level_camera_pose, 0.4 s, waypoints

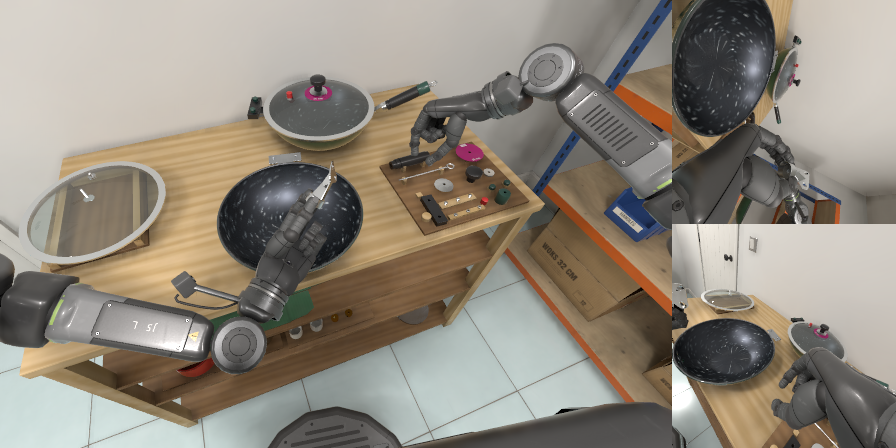R 163 409 483, -30 94 -18, -71 -9 70, 8, tips 15 30 124, 16 63 125, 7 43 74, -10 40 66, -22 39 59. L -36 373 331, 56 -65 51, 2 -60 -80, 18, tips 16 -28 124, 25 -59 125, 7 -63 125, -10 -43 56, -22 -42 51. Base. Head -10 52. Camera 631, 0 79 61, 100 0 0
R541602371470594482429491570008t500500500i500500500m500500500r500500500l500500500 L491593333556435551502440420018t500500500i500500500m500500500r500500500l500500500 B500500500 E500500

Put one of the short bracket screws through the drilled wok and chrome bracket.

R561627382498600504435496576007l501500499 L490603325533441574479419445003t504467486i497514494m498520490
